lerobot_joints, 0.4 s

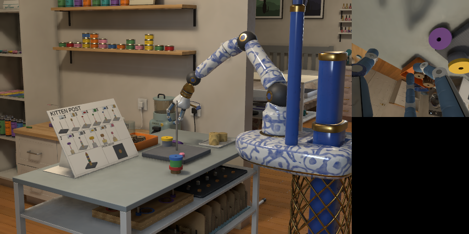R joints 34 43 37 99 -45 24 -70, 653 -49 127, 45 5 -89, -13 99 -1, 57, tips 0 -78 146, 13 7 146, -14 8 147. Torso joints 511. Base. Camera -749 2000 620, 55 -81 -19, -83 -56 0
{"j1.pos": 34.1, "j2.pos": 42.9, "j3.pos": 37.1, "j4.pos": 98.8, "j5.pos": -44.9, "j6.pos": 23.5, "j7.pos": -69.8, "grip.pos": 40, "thumb_x.pos": 0.0, "thumb_y.pos": -78.4, "thumb_z.pos": 146.3, "index_x.pos": 13.2, "index_y.pos": 7.4, "index_z.pos": 146.3, "middle_x.pos": -13.6, "middle_y.pos": 7.6, "middle_z.pos": 146.6, "t1.pos": 510.7, "forward.pos": 0.0, "left.pos": 0.0, "turn_left.pos": 0.0}

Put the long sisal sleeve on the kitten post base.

{"j1.pos": 56.5, "j2.pos": 43.9, "j3.pos": 48.2, "j4.pos": 105.1, "j5.pos": -42.0, "j6.pos": 24.0, "j7.pos": -90.5, "grip.pos": 40, "thumb_x.pos": 0.0, "thumb_y.pos": -78.1, "thumb_z.pos": 146.2, "index_x.pos": 13.3, "index_y.pos": 7.4, "index_z.pos": 146.2, "middle_x.pos": -13.7, "middle_y.pos": 7.6, "middle_z.pos": 146.6, "t1.pos": 510.7, "forward.pos": 0.1, "left.pos": 0.1, "turn_left.pos": 0.0}
